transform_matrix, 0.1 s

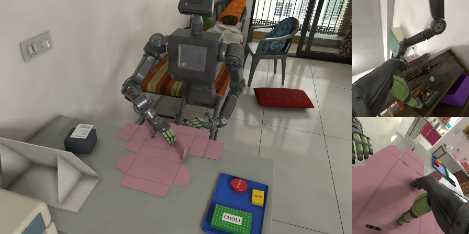R 480 -27 795, 2 4 -100, 7 100 4, 96, tips 15 -12 123, 21 104 125, 4 105 125, -12 105 122, -28 103 103. L 255 43 710, 60 -62 -50, -38 33 -86, 96, tips 15 12 123, 21 -105 124, 4 -106 125, -13 -107 122, -28 -104 102. Base. Camera 1591 382 1703, -80 -25 -55, -31 95 3
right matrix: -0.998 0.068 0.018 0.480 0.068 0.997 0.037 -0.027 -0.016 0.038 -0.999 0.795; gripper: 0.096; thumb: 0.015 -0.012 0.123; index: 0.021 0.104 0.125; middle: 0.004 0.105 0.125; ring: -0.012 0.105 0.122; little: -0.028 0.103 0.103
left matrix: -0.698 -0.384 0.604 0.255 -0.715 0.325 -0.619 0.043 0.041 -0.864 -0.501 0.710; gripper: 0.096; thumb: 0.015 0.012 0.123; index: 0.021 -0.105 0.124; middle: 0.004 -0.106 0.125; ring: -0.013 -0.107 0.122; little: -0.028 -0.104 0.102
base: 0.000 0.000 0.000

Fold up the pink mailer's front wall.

right matrix: -0.997 0.071 0.012 0.479 0.071 0.996 0.049 -0.027 -0.008 0.049 -0.999 0.784; gripper: 0.086; thumb: 0.014 0.002 0.126; middle: 0.003 0.102 0.126; little: -0.028 0.104 0.103
left matrix: -0.698 -0.383 0.605 0.275 -0.715 0.325 -0.619 0.034 0.041 -0.864 -0.501 0.719; thumb: 0.016 0.012 0.123; index: 0.021 -0.106 0.124
